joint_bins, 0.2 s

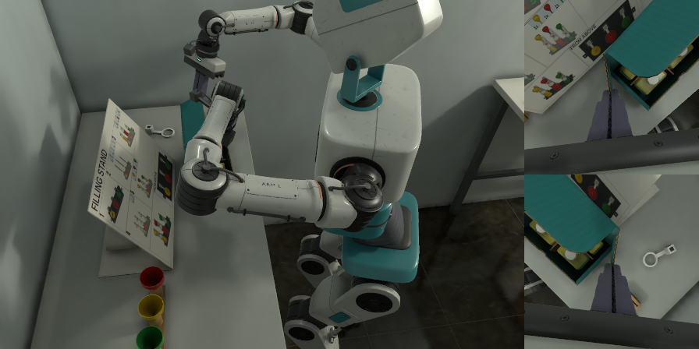R joints 97 49 -87 90 -82 81 -19, 551 -220 172, 19 24 -95, 86 -51 5, 2. L joints 107 22 -94 110 -92 84 74, 445 30 168, 30 -3 -95, -25 -97 -4, 2. Torso joints 320. Base. Camera 101 872 1041, 15 -68 -71, -98 -22 0

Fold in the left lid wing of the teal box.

129 134 127 146 119 121 167 1 129 115 126 124 124 134 163 0 128 128 128 128
